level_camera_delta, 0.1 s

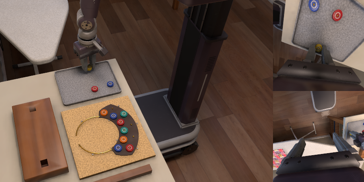R -109 690 1177, 0 100 0, 36 0 -93, 94. L -129 890 906, -1 100 0, -81 -1 -59, 24. Base. Camera 924, 5 75 66, 100 -7 0

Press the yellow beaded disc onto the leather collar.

R500500500 L513481477500490499476 B500500500
